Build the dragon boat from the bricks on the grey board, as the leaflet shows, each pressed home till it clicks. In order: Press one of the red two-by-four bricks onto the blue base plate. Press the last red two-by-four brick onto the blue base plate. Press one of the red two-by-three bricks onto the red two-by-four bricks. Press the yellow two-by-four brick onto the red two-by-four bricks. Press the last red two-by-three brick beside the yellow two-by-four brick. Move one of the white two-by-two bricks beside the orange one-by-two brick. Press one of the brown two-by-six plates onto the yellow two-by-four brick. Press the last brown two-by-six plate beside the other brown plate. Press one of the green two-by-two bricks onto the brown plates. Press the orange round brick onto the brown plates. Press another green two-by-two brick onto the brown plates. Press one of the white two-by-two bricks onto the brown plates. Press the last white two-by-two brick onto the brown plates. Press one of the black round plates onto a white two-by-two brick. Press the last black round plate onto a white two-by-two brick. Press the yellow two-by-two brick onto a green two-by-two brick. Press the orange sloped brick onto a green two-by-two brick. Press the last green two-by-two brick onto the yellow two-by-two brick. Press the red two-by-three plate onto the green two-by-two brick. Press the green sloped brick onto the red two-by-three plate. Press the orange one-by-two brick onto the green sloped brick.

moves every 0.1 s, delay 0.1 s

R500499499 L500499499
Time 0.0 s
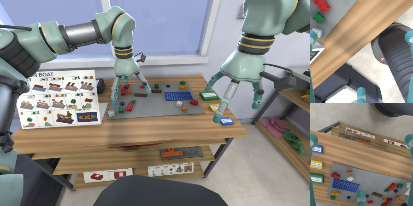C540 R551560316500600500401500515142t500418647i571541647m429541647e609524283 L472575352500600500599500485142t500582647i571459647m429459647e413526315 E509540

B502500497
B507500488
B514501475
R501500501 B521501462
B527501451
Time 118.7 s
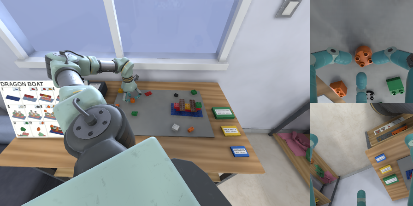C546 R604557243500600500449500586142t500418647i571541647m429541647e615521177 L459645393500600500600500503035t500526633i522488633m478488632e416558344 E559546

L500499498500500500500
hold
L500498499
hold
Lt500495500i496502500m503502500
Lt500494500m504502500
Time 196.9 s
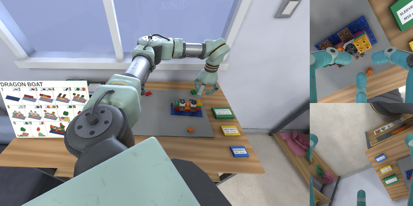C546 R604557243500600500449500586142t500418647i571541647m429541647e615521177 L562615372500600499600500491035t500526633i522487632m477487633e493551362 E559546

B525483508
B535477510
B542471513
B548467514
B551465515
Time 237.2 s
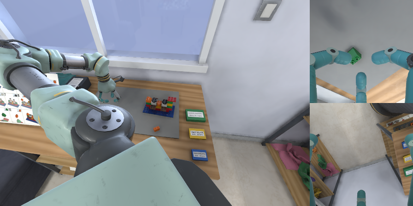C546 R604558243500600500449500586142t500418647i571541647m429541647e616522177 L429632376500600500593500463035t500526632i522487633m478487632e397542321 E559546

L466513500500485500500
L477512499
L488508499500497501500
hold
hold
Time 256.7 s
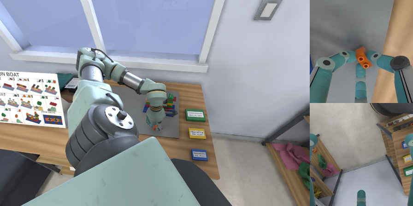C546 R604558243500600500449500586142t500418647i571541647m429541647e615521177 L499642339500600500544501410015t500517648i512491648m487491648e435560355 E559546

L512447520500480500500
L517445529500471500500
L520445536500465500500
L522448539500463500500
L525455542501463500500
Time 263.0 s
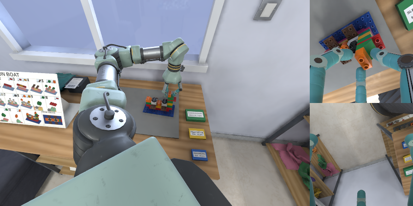C546 R604558243500600500449500586142t500418647i571541647m429541647e615521177 L517615374494600499598506481031t500524647i520488647m480488647e452561361 E559546

L499490499t500518497i517491498m484491498
L499480498t500516499i513493499m487493499
L499467497t500515497i514492497m486493497
L498459494t500502500i501500499m498500499
L495454487t500493498i491505497m509505497
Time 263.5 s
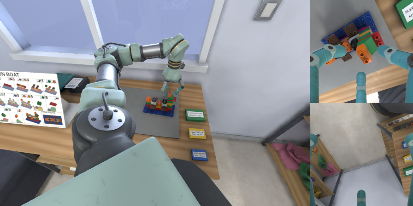C546 R604558243500600500449500586142t500418647i571541647m429541647e615521177 L517608373494600499598506481061t500540645i533481645m467481645e452558361 E559546

L492453481t500501500i501500500m500499500
L491457479t500498499i497502499m503501499
L492463480t500506501i508495501m492495501
L494471484t500501500i502499500m498499500
L495479488t500497499i497502498m503502498
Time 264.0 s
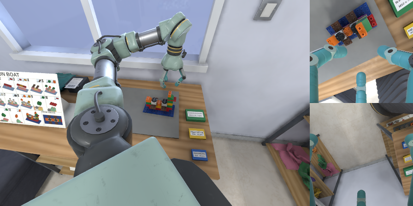C546 R604558243500600500449500586142t500418647i571541647m429541647e615521177 L514590366494600499598506481058t500539645i532482644m468481644e451552361 E559546

L497487493i494504498m506504498
Li495503498
Lt500505500i507496501m493496501
Li508495501
hold
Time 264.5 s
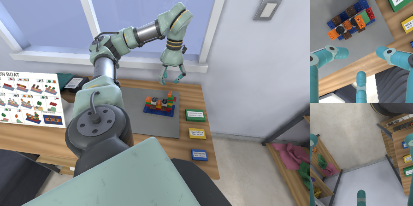C546 R604558243500600500449500586142t500418647i571541647m429541647e615521177 L513586364494600499598506481056t500538644i530483643m470482643e451551361 E559546

Lm497498500
Lt500501500
hold
hold
hold
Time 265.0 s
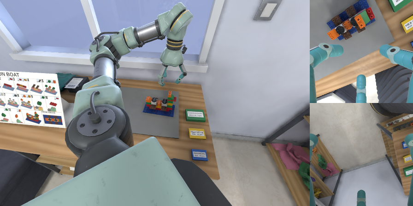C546 R604558243500600500449500586142t500418647i571541647m429541647e615521177 L513586364494600499598506481066t500541644i535480644m465479644e451551361 E559546

hold
hold
hold
hold
hold
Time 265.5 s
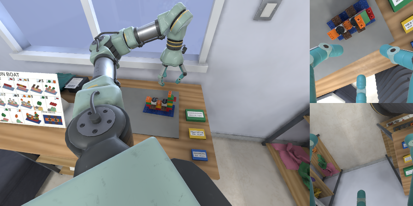C546 R604558243500600500449500586142t500418647i571541647m429541647e615521177 L513586364494600499598506481066t500541644i535480644m465479644e451551361 E559546

done
